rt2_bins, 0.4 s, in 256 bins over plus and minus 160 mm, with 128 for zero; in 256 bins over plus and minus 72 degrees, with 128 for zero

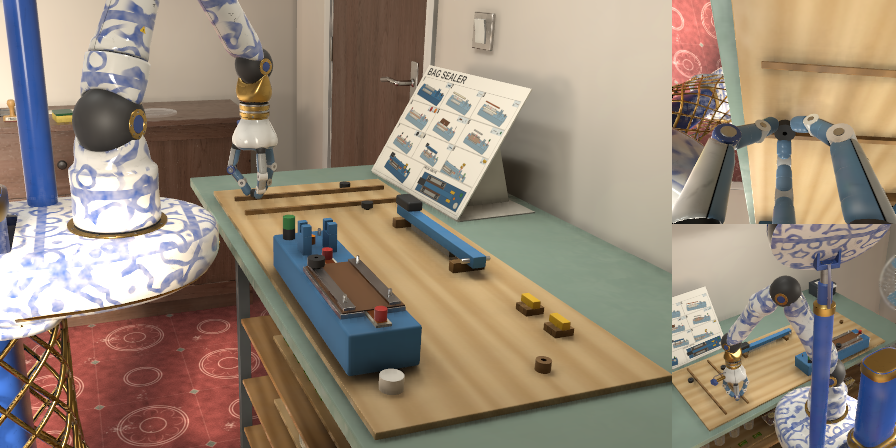R 344 215 53, 0 0 -100, 89 -45 0, 18, tips 0 -16 146, 15 8 146, -16 9 146. Base. Camera 12 -1195 470, 32 89 -32, 94 -33 2

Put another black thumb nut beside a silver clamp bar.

0 142 53 156 128 128 161 249 128 128 128 128 128 128 128 128 128 128 128 128
